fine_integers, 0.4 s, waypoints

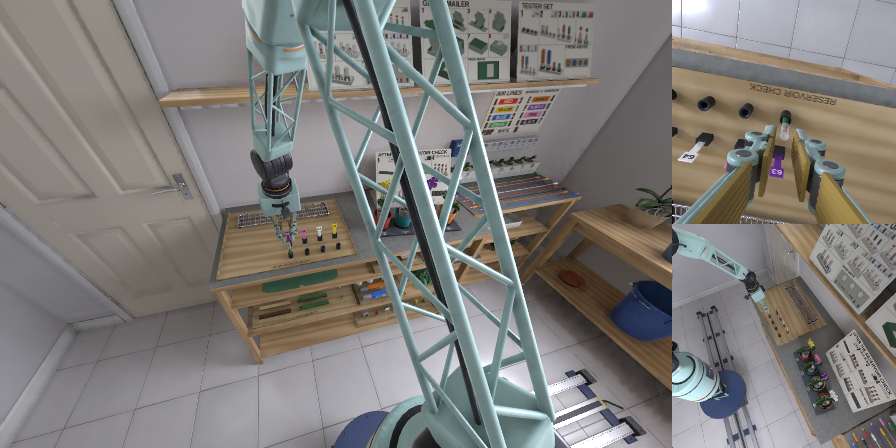R 721 220 148, 17 0 -98, -5 100 -1, 21. Camera 62 189 744, 74 -18 -65, -24 -97 0
72050,21984,14828,-705,29664,-53,2081

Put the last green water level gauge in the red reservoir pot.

72172,22114,10869,-691,29639,153,2081
